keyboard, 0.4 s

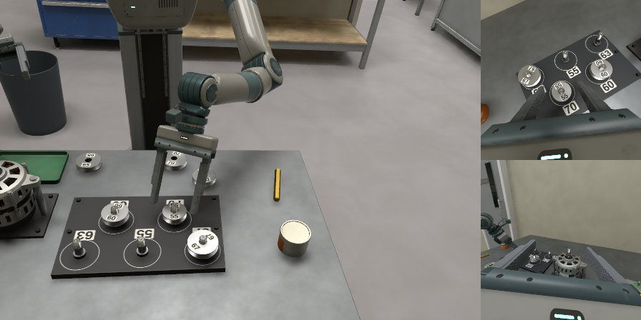R -514 461 792, 47 7 -88, -88 12 -46, 128. L -96 648 633, -15 84 -52, -96 0 27, 85. Camera 718, 5 63 78, 100 -8 0

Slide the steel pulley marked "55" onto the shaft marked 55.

L> f22
